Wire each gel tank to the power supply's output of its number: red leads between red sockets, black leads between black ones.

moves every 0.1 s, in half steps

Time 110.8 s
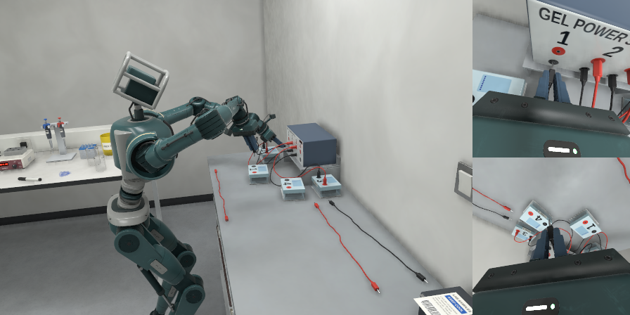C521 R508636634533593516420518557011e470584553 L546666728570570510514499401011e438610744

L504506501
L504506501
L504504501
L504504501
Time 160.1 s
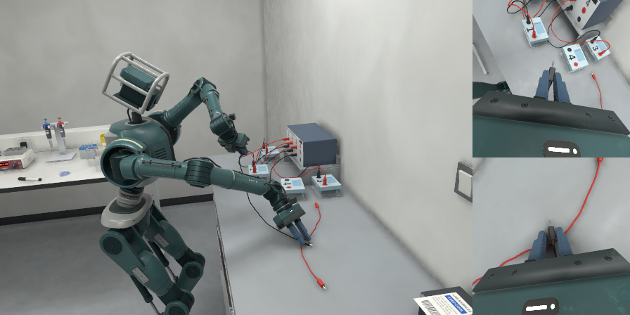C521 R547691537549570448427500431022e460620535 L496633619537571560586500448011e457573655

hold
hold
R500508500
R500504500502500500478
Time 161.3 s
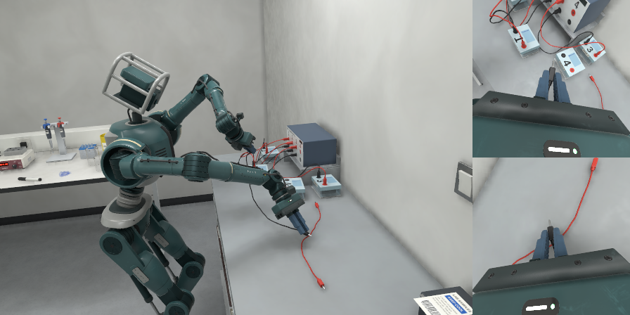C521 R545679538547574451424505435011e458613533 L506636632546571554576500435011e460572667

R493412507531524500500 L570518591500534500500e509494603
R495412507533524498500 L570520591500536500500e504502607
R497412507533524498500 L570518593500536500500
R497412514533526498500 L570518593500536498500e506534621
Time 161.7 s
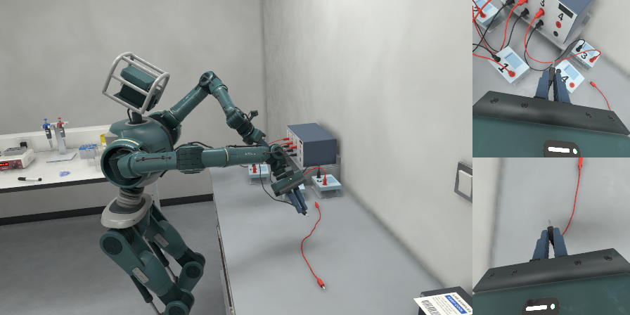C521 R544660540540584463414521454011e455605529 L522640652559571539555500417011e461572691

R498418530535526498500 L570520591500536498500e508560628
R499426549535526498500 L570524591500534500500e497568622
R500436565533526498500 L567532590500534500500e490574608
R500444575533526498500 L562544581500534498500e483568590
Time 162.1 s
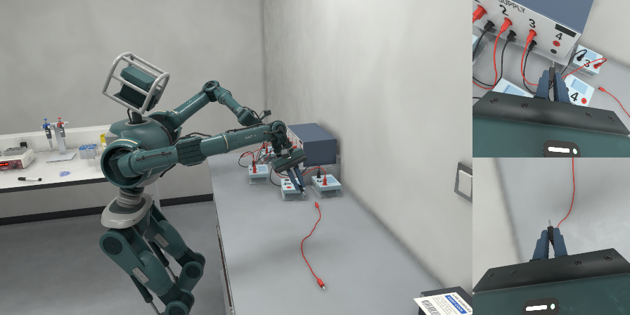C521 R544644552536591479407532479011e455599533 L537647671567571522531500405011e461586718

R499456583533524498500 L556570549500534498500e495570560
R498466585533524498500 L547590519502530498500e511572530
R500472575529522499500 L540576505502516498500
R501478559523516498500 L534552502
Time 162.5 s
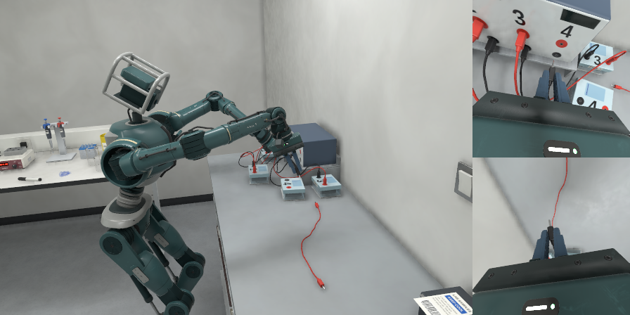C521 R544636570535594495406535503011e458597540 L547664677570571511515501401011e462600725

R500488533513508498500 L520526500
hold
R500500500502500500500
hold
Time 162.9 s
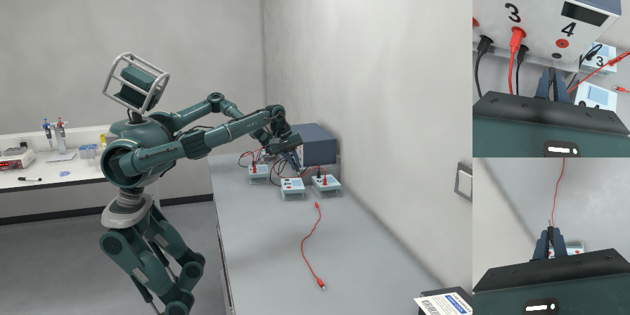C521 R544635573535594498407535507011e458597542 L549666677570571511515500401011e464602724

L500500498
L505500497
L509498498
L509498498
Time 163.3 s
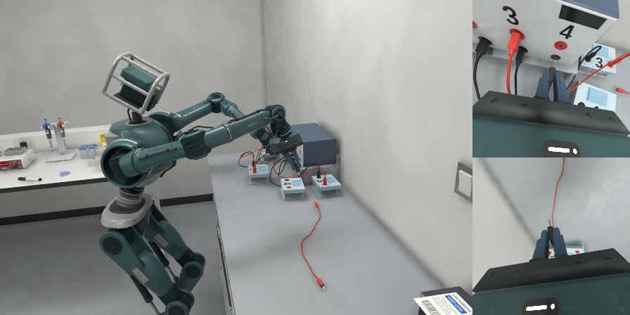C521 R544635573535594498407535507011e458597541 L550665676570571511515501401011e464602723

L509500498
L509500498500502500500
L509500498
L508500500
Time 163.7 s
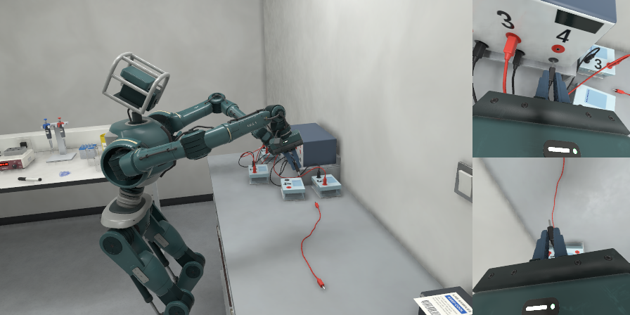C521 R544635573535594498407535507011e458597541 L552666676570571510514501401011e465602722

L506502501
L506504501
L504506501
L504506501
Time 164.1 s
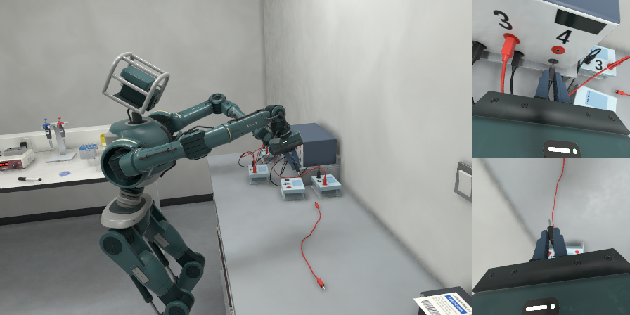C521 R544635572535594498407535507011e458597541 L553666676570571510514500401011e466603722

L504504499
L506500499
L508500500
L510498502
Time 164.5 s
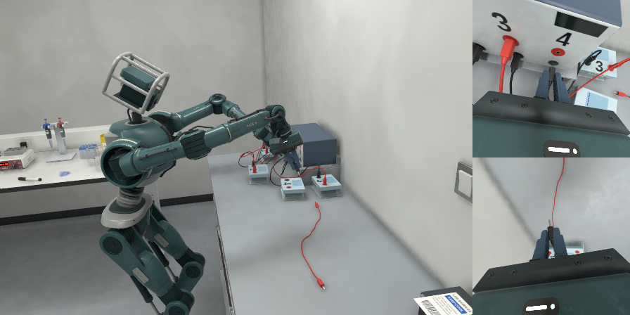C521 R544635573535594498407535507011e458597541 L554667676570571511514501401011e466603721

L512498502
L514498501
L514496501
L516496501499500496500
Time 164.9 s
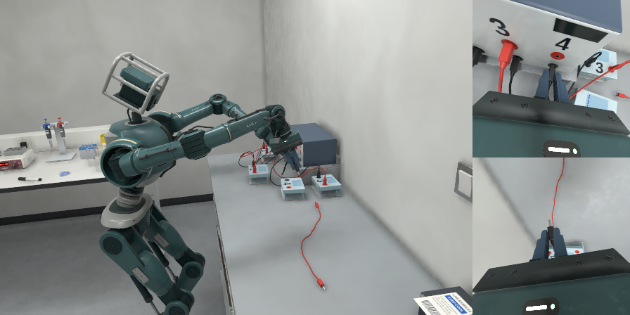C521 R544635573535594498407535507011e458597541 L556667676569572511514501401011e467603720

L520496502
L522496504
L522494504501500494500
L526494503
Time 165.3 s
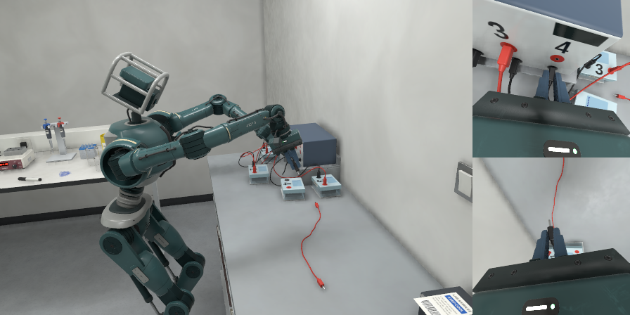C521 R543635573535593498407535507011e458597541 L557667676569572510515500401011e467604719

L530494504
L504504501500500500500
hold
hold
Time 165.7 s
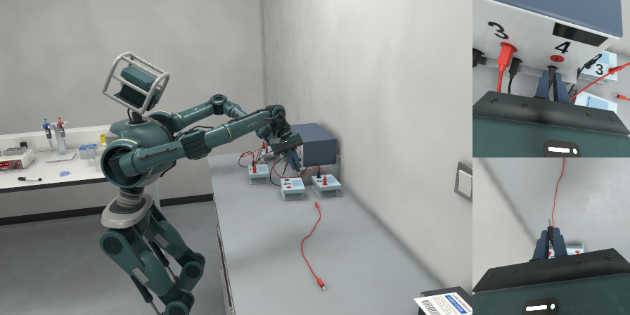C521 R544635572535594498407535507011e459597541 L557667676569572511515501401011e467604720

hold
hold
hold
L502504498
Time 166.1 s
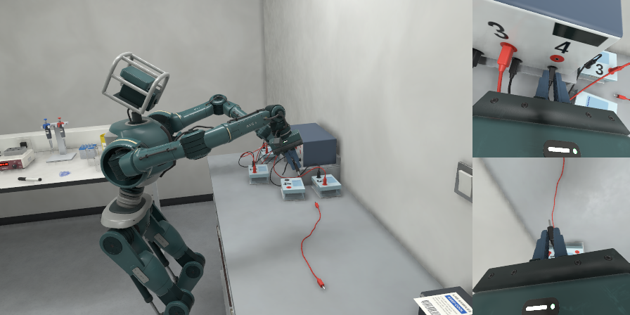C521 R544635573535594498407535507011e458597541 L557667676569572511515501401011e467604719

L500504498
hold
hold
L500500500500500500500
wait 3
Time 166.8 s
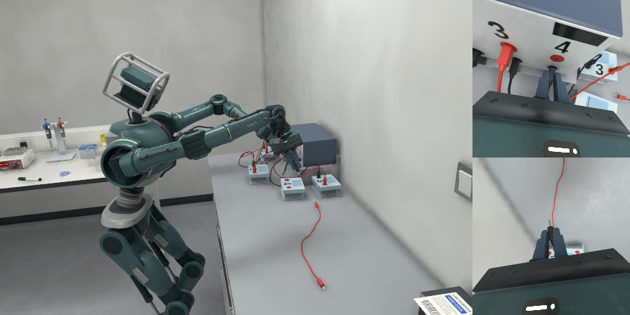C521 R544635572535594498407535507011e458597541 L557667676569571511515501401011e467604720

L500500500500500500514
hold
hold
hold
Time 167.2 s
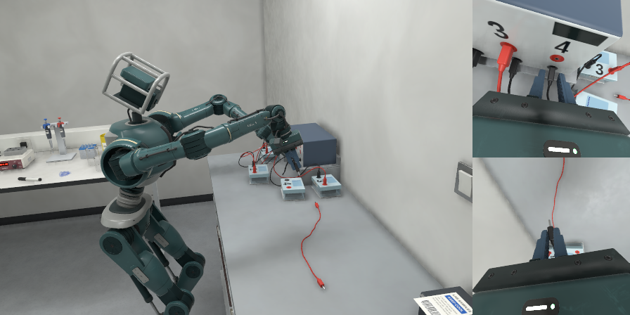C521 R544635572535594498407535507011e458597541 L557667676569571511515501401025e467604720

R500486500502502500500 L492492499
R500454502508506500500 L471468494500498502500
R499424514514512499500 L454438493500492502500
R496408542521516498500 L458408496500484500500
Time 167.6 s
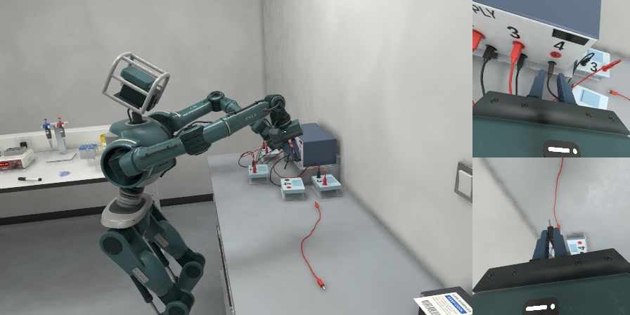C521 R544623575536593503408535516011e458594544 L550657675568572514519501402025e465600722

R495418572523516498500 L471388501500476500500
R495446601523516498500e503474558 L485378505500474500500e487442481
R494474617523518498500e505484558 L490386519500474500505e485446483
R493490625523518498500e508496554 L486410552500474500500e477464506
